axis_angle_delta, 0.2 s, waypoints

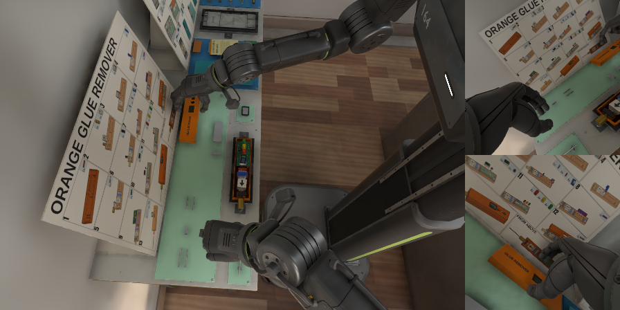R 492 -154 46, 17 0 -98, 98 0 17, 49, tips 12 9 104, 20 70 106, 5 70 105, -8 34 55, -18 33 50. L 379 177 119, -2 -20 -98, -100 7 1, 15, tips 13 -26 104, 20 -53 105, 6 -53 106, -8 -34 55, -18 -33 50. Base. Camera 369 298 687, 1 -45 -89, -100 -6 2

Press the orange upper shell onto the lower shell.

right position: 0.0 0.0 0.0; gripper: 4.9; thumb: 0.0 0.0 0.0; index: 0.0 0.0 0.0; middle: 0.0 0.0 0.0; ring: 0.0 0.0 0.0; little: 0.0 0.0 0.0
left position: 0.3 4.1 0.9; rotation: -0.13 -0.19 0.97 3.6; thumb: 0.0 0.0 0.0; index: 0.0 -0.1 0.1; middle: 0.0 -0.1 -0.1; ring: 0.0 0.0 0.0; little: 0.0 0.0 0.0
base: 0.0 0.0 0.0
